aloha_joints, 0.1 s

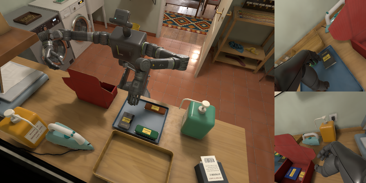R joints 113 68 -74 91 115 -59 46, 561 -263 220, 4 80 -60, 100 -5 1, 20, tips 15 29 124, 21 64 126, 4 64 125, -12 65 122, -28 67 109. L joints 129 53 -96 98 83 -79 47, 565 259 133, 0 0 -100, -100 -1 0, 70, tips 15 -4 124, 21 -89 125, 5 -90 125, -13 -90 122, -27 -90 109. Torso joints 176. Base. Camera 1096 471 897, -60 -21 -77, -36 93 3
[2.247, 0.929, -1.671, 1.717, 1.453, -1.375, 0.813, 0.73, 0.015, -0.004, 0.124, 0.021, -0.089, 0.125, 0.005, -0.090, 0.125, -0.013, -0.090, 0.122, -0.027, -0.090, 0.109, 1.977, 1.179, -1.298, 1.585, 2.003, -1.030, 0.809, 0.21, 0.015, 0.029, 0.124, 0.021, 0.064, 0.126, 0.004, 0.064, 0.125, -0.012, 0.065, 0.122, -0.028, 0.067, 0.109, 0.176, 0.000, 0.000, 0.000]

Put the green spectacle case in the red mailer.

[2.204, 0.930, -1.687, 1.519, 1.464, -1.303, 0.619, 0.73, 0.015, -0.004, 0.124, 0.021, -0.090, 0.125, 0.004, -0.089, 0.125, -0.013, -0.089, 0.122, -0.027, -0.090, 0.109, 1.978, 1.179, -1.297, 1.585, 2.002, -1.031, 0.810, 0.21, 0.015, 0.029, 0.125, 0.021, 0.064, 0.126, 0.004, 0.064, 0.125, -0.012, 0.065, 0.122, -0.028, 0.066, 0.109, 0.175, 0.000, 0.000, 0.000]
